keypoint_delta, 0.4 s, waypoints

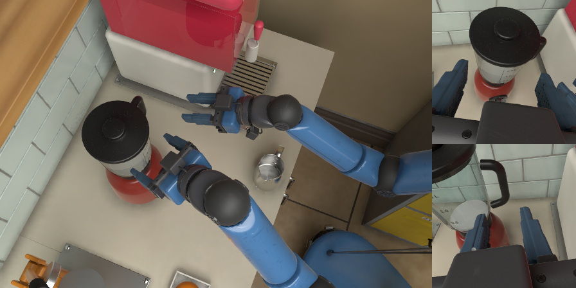R -56 964 440, -92 34 20, 21 0 98, 40. L -119 853 282, -63 57 53, 65 0 76, 85. Camera 1288, 0 94 34, 100 0 0

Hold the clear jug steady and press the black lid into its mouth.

done
